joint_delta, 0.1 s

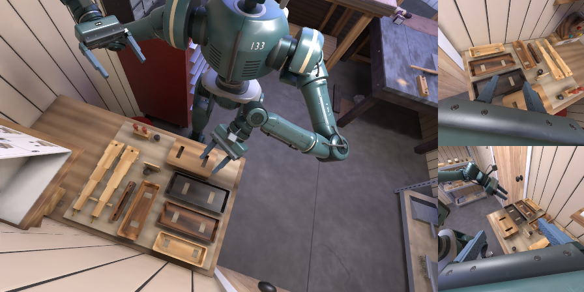R joints 8 60 42 128 -61 92 -25, 321 -281 386, 41 76 -51, 91 -40 14, 110. L joints 66 36 -66 128 -137 81 52, 457 38 232, 61 -37 -69, -52 -85 0, 52. Torso joints 466. Base. Camera 682 63 828, -44 -2 -90, -30 95 12

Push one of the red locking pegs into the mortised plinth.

L477442465491460471485480 B500500500
